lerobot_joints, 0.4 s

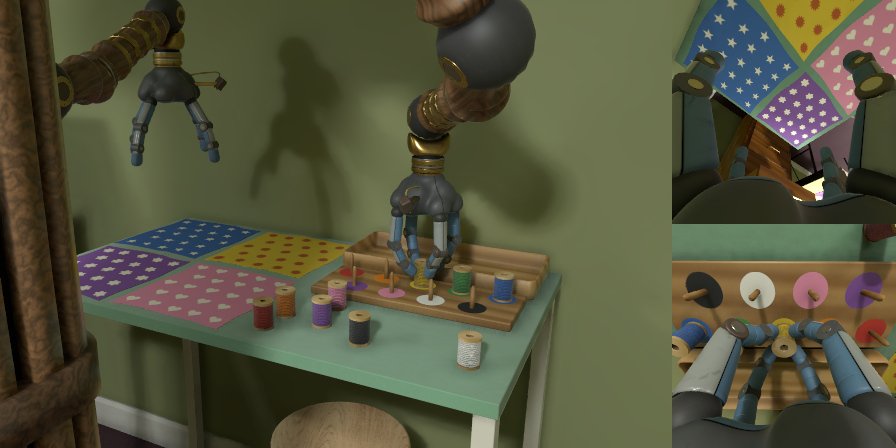R joints 43 42 -87 70 43 -77 -14, 687 -239 836, 0 0 -100, 71 70 0, 28, tips 0 -24 178, 23 -1 179, 0 24 178, -24 0 179. L joints 6 20 5 95 -2 -114 79, 662 334 1016, 0 0 -100, 0 -100 0, 195, tips 0 110 179, 110 0 179, 0 -110 179, -110 0 179. Torso joints 598. Base. Camera -404 -599 1232, 86 43 -27, 45 -89 0
{"right_j1.pos": 43.3, "right_j2.pos": 41.8, "right_j3.pos": -86.9, "right_j4.pos": 69.7, "right_j5.pos": 42.9, "right_j6.pos": -76.8, "right_j7.pos": -14.1, "right_grip.pos": 15, "right_thumb_x.pos": 0.0, "right_thumb_y.pos": -23.6, "right_thumb_z.pos": 178.4, "right_index_x.pos": 23.5, "right_index_y.pos": -0.6, "right_index_z.pos": 179.1, "right_middle_x.pos": 0.1, "right_middle_y.pos": 24.5, "right_middle_z.pos": 178.5, "right_ring_x.pos": -24.0, "right_ring_y.pos": -0.2, "right_ring_z.pos": 178.6, "left_j1.pos": 5.6, "left_j2.pos": 19.9, "left_j3.pos": 4.7, "left_j4.pos": 94.5, "left_j5.pos": -1.7, "left_j6.pos": -114.3, "left_j7.pos": 79.3, "left_grip.pos": 100, "left_thumb_x.pos": 0.0, "left_thumb_y.pos": 109.8, "left_thumb_z.pos": 178.8, "left_index_x.pos": 109.7, "left_index_y.pos": 0.0, "left_index_z.pos": 178.9, "left_middle_x.pos": 0.0, "left_middle_y.pos": -109.8, "left_middle_z.pos": 178.8, "left_ring_x.pos": -109.8, "left_ring_y.pos": 0.0, "left_ring_z.pos": 178.8, "t1.pos": 597.5, "forward.pos": 0.0, "left.pos": 0.0, "turn_left.pos": 0.0}

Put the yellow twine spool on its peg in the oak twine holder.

{"right_j1.pos": 43.3, "right_j2.pos": 41.8, "right_j3.pos": -86.9, "right_j4.pos": 69.8, "right_j5.pos": 42.9, "right_j6.pos": -76.7, "right_j7.pos": -14.1, "right_grip.pos": 18, "right_thumb_x.pos": 0.0, "right_thumb_y.pos": -27.0, "right_thumb_z.pos": 178.7, "right_index_x.pos": 26.7, "right_index_y.pos": -0.7, "right_index_z.pos": 179.5, "right_middle_x.pos": -0.3, "right_middle_y.pos": 28.0, "right_middle_z.pos": 179.1, "right_ring_x.pos": -27.2, "right_ring_y.pos": 0.0, "right_ring_z.pos": 179.3, "left_j1.pos": 5.6, "left_j2.pos": 19.9, "left_j3.pos": 4.7, "left_j4.pos": 94.5, "left_j5.pos": -1.7, "left_j6.pos": -114.3, "left_j7.pos": 79.3, "left_grip.pos": 100, "left_thumb_x.pos": 0.0, "left_thumb_y.pos": 109.8, "left_thumb_z.pos": 178.8, "left_index_x.pos": 109.7, "left_index_y.pos": 0.0, "left_index_z.pos": 178.9, "left_middle_x.pos": 0.0, "left_middle_y.pos": -109.8, "left_middle_z.pos": 178.8, "left_ring_x.pos": -109.8, "left_ring_y.pos": 0.0, "left_ring_z.pos": 178.8, "t1.pos": 597.5, "forward.pos": 0.1, "left.pos": 0.0, "turn_left.pos": 0.0}
